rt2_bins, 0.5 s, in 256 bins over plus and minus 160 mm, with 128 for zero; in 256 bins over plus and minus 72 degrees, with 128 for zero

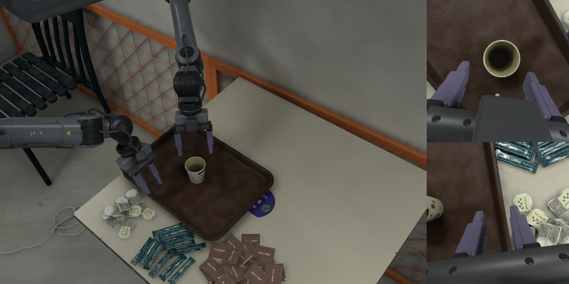R 311 9 832, 42 14 -90, 32 -95 0, 36. L 282 172 859, 36 -17 -92, -44 -90 0, 82. Base. Camera 1109 -148 1879, -60 28 -75, 49 87 -7

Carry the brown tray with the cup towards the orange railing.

0 128 128 128 128 128 128 157 111 163 122 128 126 159 158 128 128 128
